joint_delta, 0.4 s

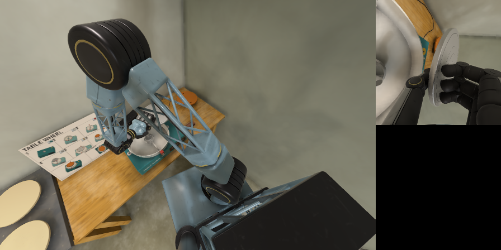R joints -36 37 13 126 100 -77 -18, 577 187 966, 61 -69 -39, 26 -29 92, 0, tips 0 0 176, 30 15 133, 0 15 133, -30 15 133. Torso joints 485. Camera 8 175 1626, 54 -23 -81, -40 -92 0

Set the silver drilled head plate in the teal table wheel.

R441531533466562448517500t500520488i500498499m500499501r500498499
